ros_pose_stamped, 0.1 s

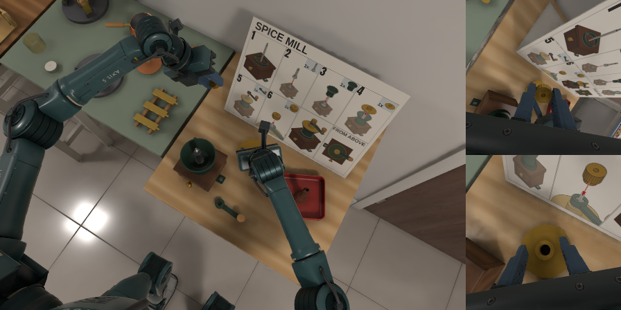R 599 7 46, 39 35 -85, 67 -74 0, 50. L 644 158 221, 30 -41 -86, 36 -79 50, 25. Base. Camera 304 -106 927, 27 17 -95, 52 -86 0
right_pose: {position: {x: 0.5993, y: 0.0068, z: 0.0463}, orientation: {x: -0.898, y: -0.347, z: -0.255, w: 0.096}}
right_gripper: {position: 0.0497}
left_pose: {position: {x: 0.6436, y: 0.1579, z: 0.2210}, orientation: {x: 0.941, y: 0.217, z: 0.102, w: 0.240}}
left_gripper: {position: 0.0246}
base: {forward: 0.0000, left: 0.0000, turn_left: 0.000}

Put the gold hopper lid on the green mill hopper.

right_pose: {position: {x: 0.5987, y: 0.0076, z: 0.0273}, orientation: {x: -0.897, y: -0.347, z: -0.255, w: 0.096}}
left_pose: {position: {x: 0.6436, y: 0.1580, z: 0.2212}, orientation: {x: 0.941, y: 0.217, z: 0.102, w: 0.240}}
left_gripper: {position: 0.0154}
base: {forward: -0.0001, left: 0.0000, turn_left: 0.000}
